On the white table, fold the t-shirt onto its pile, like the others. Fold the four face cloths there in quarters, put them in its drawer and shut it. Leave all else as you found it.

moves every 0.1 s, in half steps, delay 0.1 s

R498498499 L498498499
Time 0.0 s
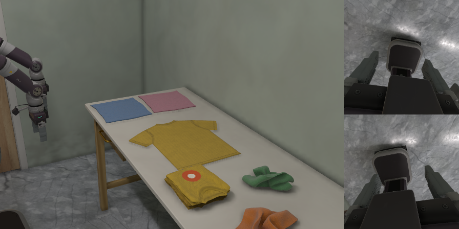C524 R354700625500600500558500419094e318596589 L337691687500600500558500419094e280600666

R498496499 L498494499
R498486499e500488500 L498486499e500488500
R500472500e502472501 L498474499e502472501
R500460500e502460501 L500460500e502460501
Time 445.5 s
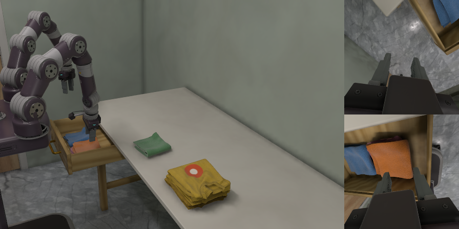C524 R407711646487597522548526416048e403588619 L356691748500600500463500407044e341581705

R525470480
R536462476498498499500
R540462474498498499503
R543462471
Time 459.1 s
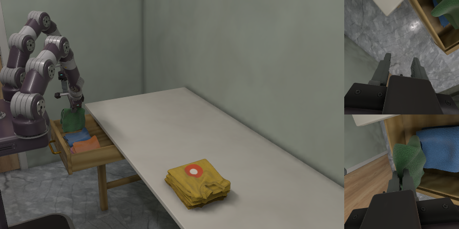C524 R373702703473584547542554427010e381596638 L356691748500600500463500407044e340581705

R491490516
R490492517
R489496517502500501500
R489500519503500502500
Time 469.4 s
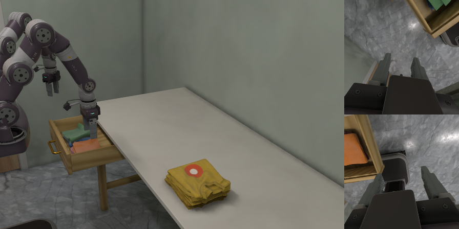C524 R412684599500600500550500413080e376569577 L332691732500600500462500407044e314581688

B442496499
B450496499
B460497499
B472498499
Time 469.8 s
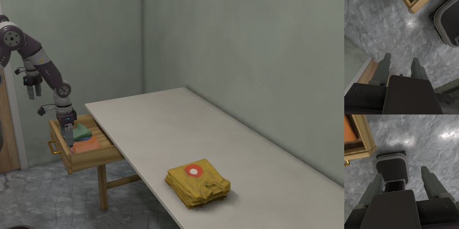C524 R392683586500600500549500413080e358569565 L313691720500600500462500408044e296581676

B485499499
hold
hold
hold
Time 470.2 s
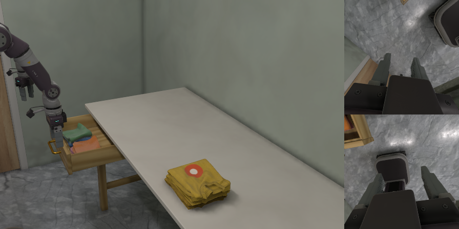C524 R388684583500600500549500413080e355569563 L309691717500600500462500408044e293581674

hold
R496496495
hold
hold
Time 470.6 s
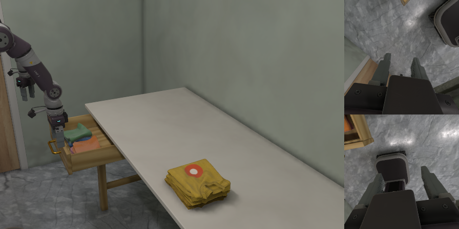C524 R388684584500600500549500413080e355569563 L309691717500600500462500408044e293581674

hold
L507500488503502499500
L511502476503504499500
L513502471504506497500
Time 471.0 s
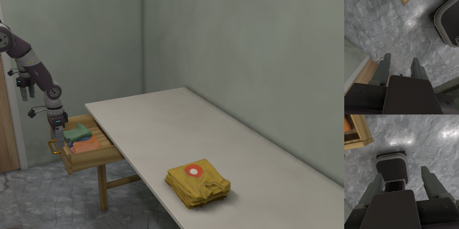C524 R388684584500600500549500413080e355569563 L310691716500600501461501408044e293581674

L516504470504508497497
L518504467505508498500
L520504468505508498500
L521504466505508496500
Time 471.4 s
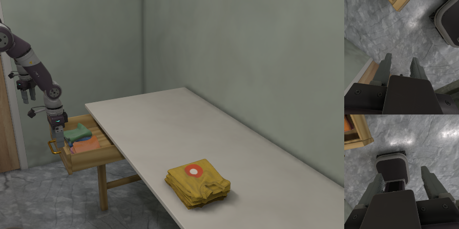C524 R388684584500600500549500413080e355569563 L313693710501600504457504410041e295579670

L520506463505508496500
L521508461505508496500
L524508461505508496500
L525508459505510496500
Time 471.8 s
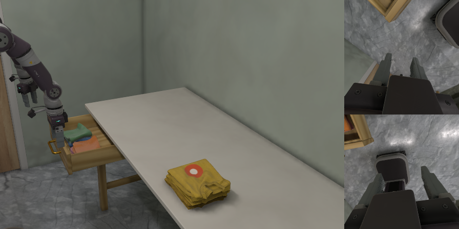C524 R388684584500600500549500413080e355569563 L318694703504600507451508413041e298578666

L525508459505510496500
L525510459506510497500
L526510457507510495497
L527512455507510492500
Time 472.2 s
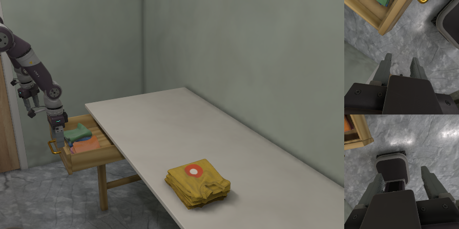C524 R388684584500600500549500413080e355569563 L323697695507599511446513417041e301578662

L528512456507512490500
L528514456510512490500
L528514456510512490500e526508487
L529516454508512489500e529512488
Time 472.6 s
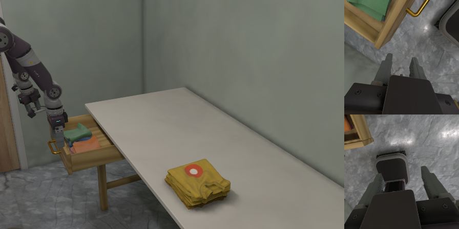C524 R388684583500600500549500413080e355569563 L330700685515597517440523424038e306579658

L531518455508512489500e530516487
L530520457507512488500e530522487
L527522458507512488497e533524490
L527524458507514488500
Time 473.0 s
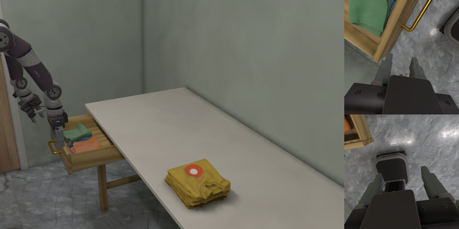C524 R388684583500600500549500413080e355569563 L335704677523595521436531430038e311581655

L528526461508514486500
L526528464510514482500
L524530465510514481500
L523532467511514479500
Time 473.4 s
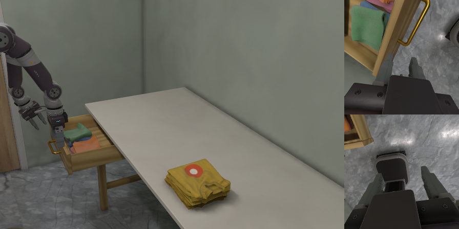C524 R388684583500600500549500413080e355569563 L341710669534591524433541438035e319588653

L522534468512514477500
L521536470512514477500
L519538474514514478500
L516540479514512478500
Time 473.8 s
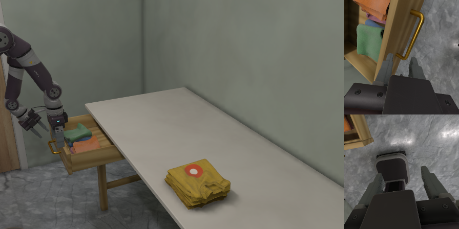C524 R388684583500600500549500413080e355569563 L346717662550582528435556449035e327602651

L514540483514510478500
L514540487520508476500
L514540492522504476500
L514538496524502477500
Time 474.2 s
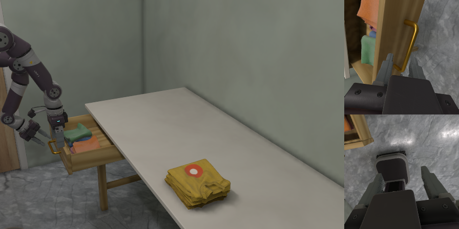C524 R388684583500600500549500413080e355569563 L350727659565568534443573464035e334626646

L515532501522502476500
L518526505519502474500
L520522509517500473500
L521518511517500473500
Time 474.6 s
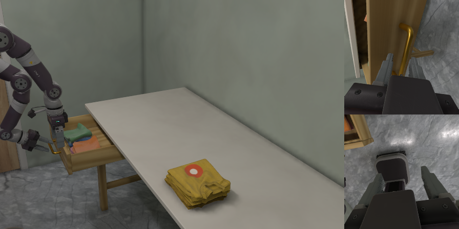C524 R388684583500600500549500413080e355569563 L354734659576549542457587476035e334644642

L520514513513500475500
L511508508509500484500
L503502504
hold
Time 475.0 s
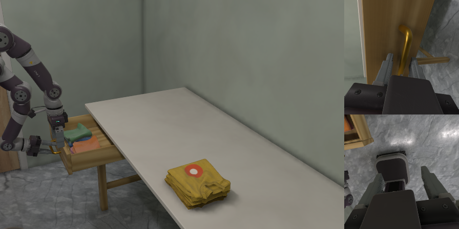C524 R388684583500600500549500413080e355569563 L358736661582535545469594484035e332652642

hold
hold
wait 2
L499498502
hold
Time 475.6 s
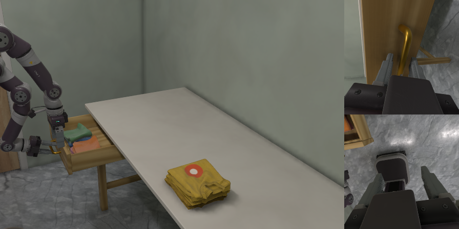C524 R388684583499600500549500413080e355569563 L358736661582534545470594484035e332652642

hold
hold
L498500499500500500464
hold
hold
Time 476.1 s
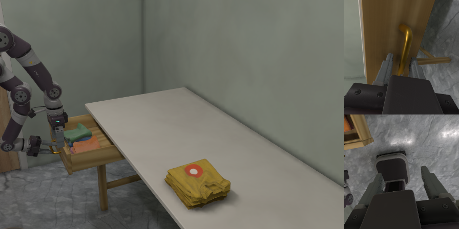C524 R388684583499600500549500413080e355569563 L357736662582534545470594484012e332652642

hold
L504498502
L509498505
L518498510
L523498512
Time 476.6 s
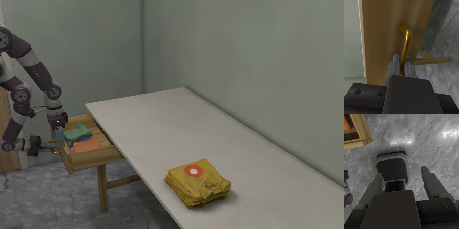C524 R388684583500600500549500413080e355569563 L358736662582534545470594484011e332652643

L526498514
L530498516
L533498518
L535498519
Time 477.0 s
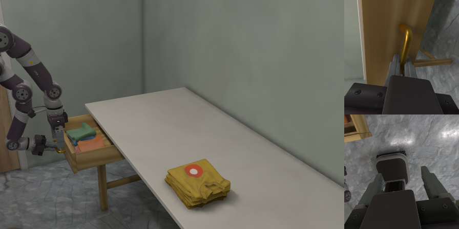C524 R388684583499600500549500413080e355569563 L364736665582534545470594483011e333650645

L537498520
L537498520
L539498521
L540498522
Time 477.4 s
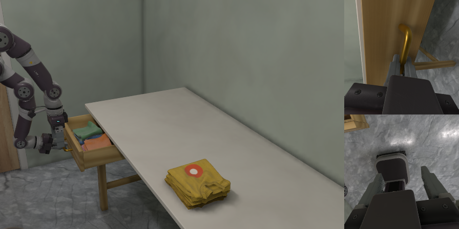C524 R388684583500600500549500413080e355569563 L372736670582534545470594483011e335649648

L539498521
L539498521
L539498521
L537498520
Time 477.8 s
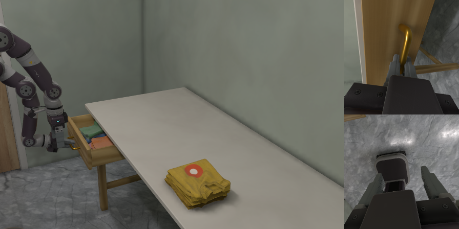C524 R388684583500600500549500413080e355569563 L380736674582534545470594483011e336648649

L535500519
L532500517
L528500515
L526500514
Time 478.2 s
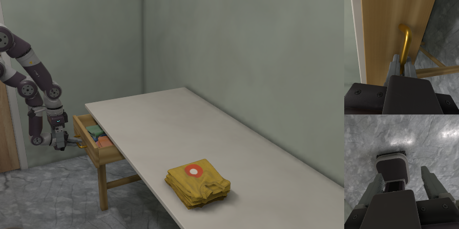C524 R388684583500600500549500413080e355569563 L389736679582534545470594484011e337648651

L523500512
L518500510
L512500507
hold
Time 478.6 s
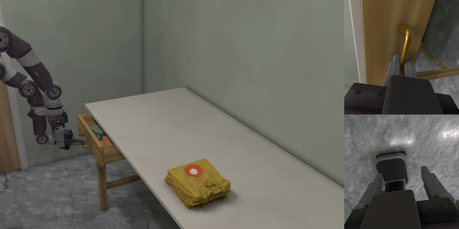C524 R388684583500600500549500413080e355569563 L393736681583534545470594484011e337648652

hold
hold
L507500504
L516500509
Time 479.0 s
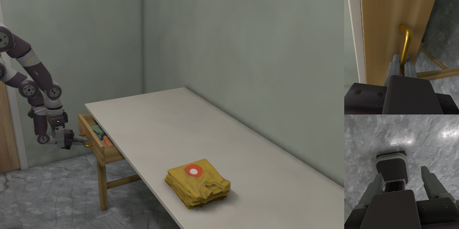C524 R388684583500600500549500413080e355569563 L394736681582534545470594483011e338648652

L523500512
L526500514
L530500516
L532500517
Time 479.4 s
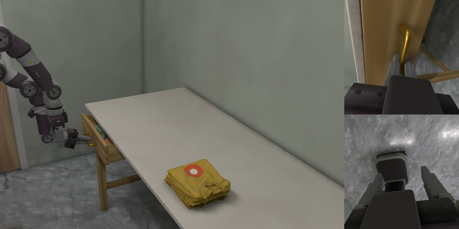C524 R388684583500600500549500413080e355569563 L400736685583534545470594484011e338649653

L533500518
L533500518
L532500517
L532500517
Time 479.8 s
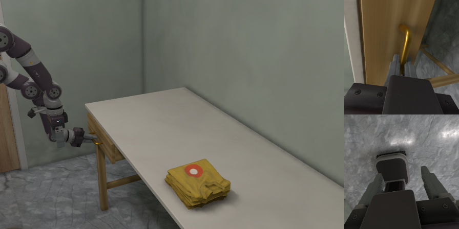C524 R388684583500600500549500413080e355569563 L406736688583534545470594483011e339651653

L530500516
L526500514
L523500512
L521500511
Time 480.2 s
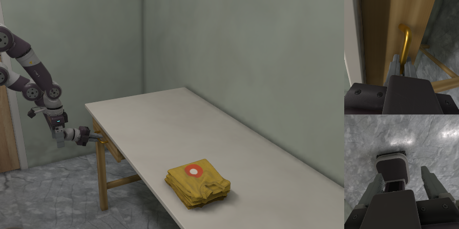C524 R388684583500600500549500413080e355569563 L413736692582534545470594483011e340653654

L519500510
L516500509
L512500507
L511500506
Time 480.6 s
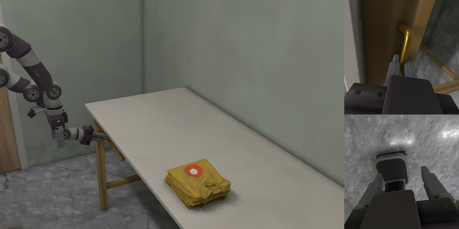C524 R388684583500600500549500413080e355569563 L417736694582534545470594483011e340655655

L509500505
L507500504
L507500504
L507500504
